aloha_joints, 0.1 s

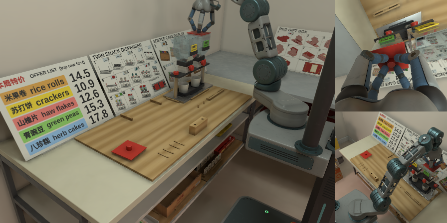R joints 36 -26 19 50 -6 101 -32, 608 -168 347, 16 -5 -99, 88 46 12, 28, tips 0 -23 156, 24 0 156, 0 24 157, -24 0 156. Torso joints 581. Base. Camera -143 1101 607, 53 -71 -45, -80 -61 2
[0.628, -0.454, 0.337, 0.867, -0.099, 1.768, -0.551, 0.17, 0.000, -0.023, 0.156, 0.024, 0.000, 0.156, 0.000, 0.024, 0.157, -0.024, 0.000, 0.156, 0.581, 0.000, 0.000, 0.000]

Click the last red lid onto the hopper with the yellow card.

[0.620, -0.446, 0.358, 0.829, -0.067, 1.793, -0.583, 0.21, 0.000, -0.026, 0.157, 0.025, 0.000, 0.157, 0.000, 0.025, 0.157, -0.025, 0.000, 0.157, 0.581, 0.000, 0.000, 0.000]
